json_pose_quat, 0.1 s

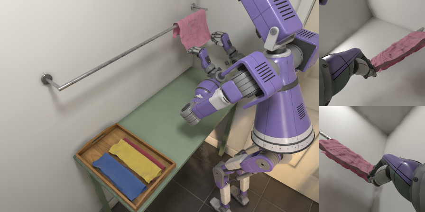R 544 -178 355, 98 20 -3, 3 0 100, 0, tips 15 42 124, 22 51 126, 4 49 126, -13 47 122. L 499 42 356, 98 20 -3, -3 -1 -100, 0, tips 16 -42 126, 23 -53 126, 5 -49 127, -13 -47 122. Base. Camera -296 879 972, 59 -44 -68, -62 -79 -2
{"right": {"position": [0.544, -0.178, 0.355], "rotation": [0.440, 0.457, 0.555, 0.539], "gripper": 0.000, "thumb": [0.015, 0.042, 0.124], "index": [0.022, 0.051, 0.126], "middle": [0.004, 0.049, 0.126], "ring": [-0.013, 0.047, 0.122]}, "left": {"position": [0.499, 0.042, 0.356], "rotation": [0.538, -0.555, 0.454, -0.442], "gripper": 0.000, "thumb": [0.016, -0.042, 0.126], "index": [0.023, -0.053, 0.126], "middle": [0.005, -0.049, 0.127], "ring": [-0.013, -0.047, 0.122]}, "base": [0.000, 0.000, 0.000]}

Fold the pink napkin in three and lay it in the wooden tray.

{"right": {"thumb": [0.017, 0.057, 0.118], "index": [0.020, 0.041, 0.122], "middle": [0.005, 0.043, 0.123]}, "left": {"position": [0.498, 0.042, 0.356], "thumb": [0.017, -0.062, 0.119], "index": [0.020, -0.040, 0.122], "middle": [0.005, -0.043, 0.123]}, "base": [-0.016, -0.002, 0.000]}
